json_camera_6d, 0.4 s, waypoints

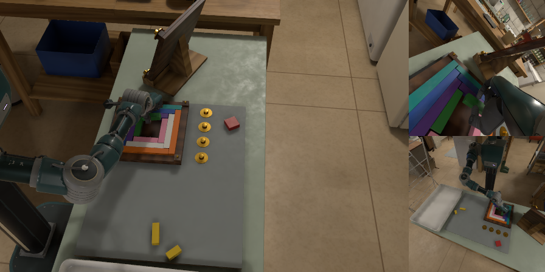R -193 -72 1388, 13 60 79, 5 -80 60, 8, tips 18 30 107, 18 62 108, 7 45 63, -10 43 56, -22 41 51. Base. Camera 1144, -1 -59 -81
{"arm": {"position": [-0.193, -0.072, 1.388], "rotation": [-0.990, 0.040, 0.133, 0.048, -0.799, 0.599], "gripper": 0.008, "thumb": [0.018, 0.030, 0.107], "index": [0.018, 0.062, 0.108], "middle": [0.007, 0.045, 0.063], "ring": [-0.010, 0.043, 0.056], "little": [-0.022, 0.041, 0.051]}, "base": [0.000, 0.000, 0.000]}

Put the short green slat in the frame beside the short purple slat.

{"arm": {"position": [-0.192, -0.069, 1.390], "rotation": [-0.992, 0.029, 0.124, 0.052, -0.799, 0.600], "gripper": 0.000, "thumb": [0.017, 0.038, 0.103], "index": [0.020, 0.052, 0.102], "middle": [0.007, 0.045, 0.063], "ring": [-0.010, 0.044, 0.056], "little": [-0.021, 0.041, 0.052]}, "base": [0.000, 0.000, 0.000]}
